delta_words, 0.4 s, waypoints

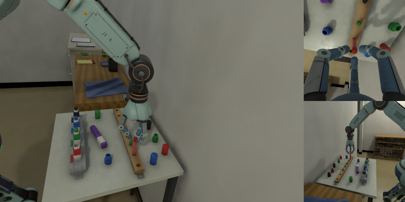R -13 407 503, 1 100 0, 100 -1 9, 25, tips 0 -21 146, 18 11 146, -18 10 146. Base. Camera 519, 5 46 89, 99 -11 0

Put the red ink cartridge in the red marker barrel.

R down 6 close 5t500504500i496498500m503498500 B500500500
